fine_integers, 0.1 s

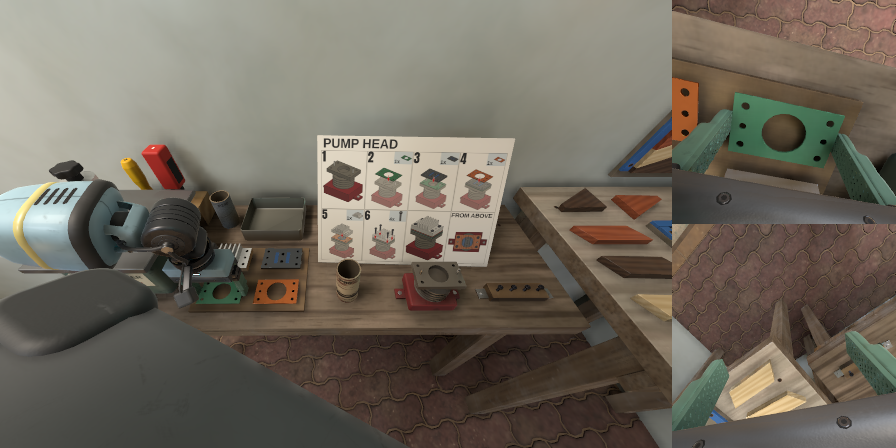R 387 -409 1056, 1 1 -100, 0 100 1, 110. L 322 370 806, 1 1 -100, -41 91 0, 93. Base. Head 24 47. Camera 193 32 1294, 62 28 -73, 41 -91 0
38727,-40939,105558,-54,31321,133,11000,32226,37019,80632,-6598,30608,80,9322,0,0,0,4192,8209

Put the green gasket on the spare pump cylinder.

38728,-40940,105559,-54,31321,133,11000,32227,37019,81632,-6603,30605,76,8858,3,0,0,4185,8203
